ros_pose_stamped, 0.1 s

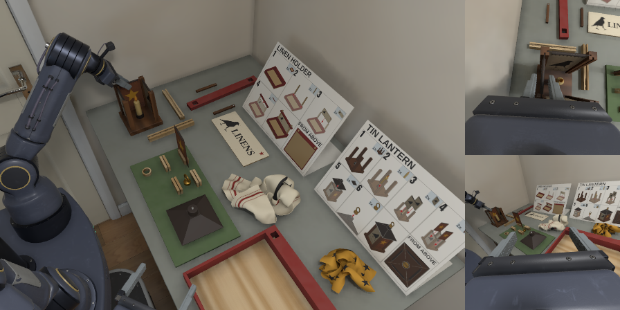R 302 -288 1081, 75 63 -18, 64 -77 -5, 110. L 459 550 952, 60 1 -80, 3 -100 0, 24. Base. Camera 278 -626 1860, 31 57 -76, 88 -48 0
right_pose: {position: {x: 0.3018, y: -0.2876, z: 1.0807}, orientation: {x: -0.727, y: -0.247, z: -0.596, w: 0.234}}
right_gripper: {position: 0.1100}
left_pose: {position: {x: 0.4589, y: 0.5502, z: 0.9525}, orientation: {x: -0.949, y: -0.013, z: -0.314, w: 0.003}}
left_gripper: {position: 0.0238}
base: {forward: 0.0000, left: 0.0000, turn_left: 0.000}

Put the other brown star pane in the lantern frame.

right_pose: {position: {x: 0.3017, y: -0.2877, z: 1.0807}, orientation: {x: -0.727, y: -0.247, z: -0.597, w: 0.234}}
left_pose: {position: {x: 0.4397, y: 0.5464, z: 0.9816}, orientation: {x: -0.949, y: -0.005, z: -0.314, w: 0.000}}
